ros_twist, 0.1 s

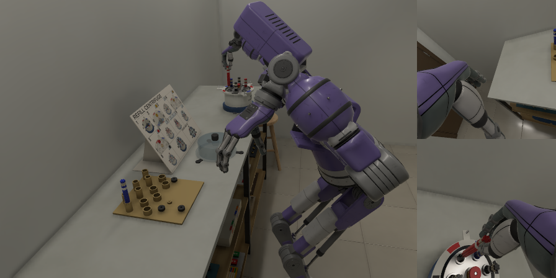R 279 -787 260, 0 0 -100, 62 -78 0, 9, tips 15 35 125, 23 60 126, 6 58 125, -10 43 56. L 330 400 340, 0 0 -100, -92 -39 0, 96, tips 15 12 123, 21 -106 124, 4 -106 125, -13 -107 122. Base. Camera 397 1061 731, 2 -89 -45, -100 2 -7

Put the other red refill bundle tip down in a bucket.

right_twist: {linear: {x: -0.015, y: -0.007, z: -0.023}, angular: {x: 0.00, y: 0.00, z: 0.00}}
right_gripper: {position: 0.000}
right_thumb: {thumb_x: 0.000, thumb_y: 0.000, thumb_z: 0.000}
right_index: {index_x: 0.000, index_y: 0.000, index_z: 0.000}
right_middle: {middle_x: 0.000, middle_y: 0.000, middle_z: 0.000}
right_ring: {ring_x: 0.000, ring_y: 0.000, ring_z: 0.000}
left_twist: {linear: {x: 0.000, y: 0.000, z: 0.000}, angular: {x: 0.00, y: 0.00, z: 0.00}}
left_gripper: {position: 0.096}
left_thumb: {thumb_x: 0.000, thumb_y: 0.000, thumb_z: 0.000}
left_index: {index_x: 0.000, index_y: 0.000, index_z: 0.000}
left_middle: {middle_x: 0.000, middle_y: 0.000, middle_z: 0.000}
left_ring: {ring_x: 0.000, ring_y: 0.000, ring_z: 0.000}
cmd_vel: {linear: {x: 0.000, y: 0.000}, angular: {z: 0.00}}
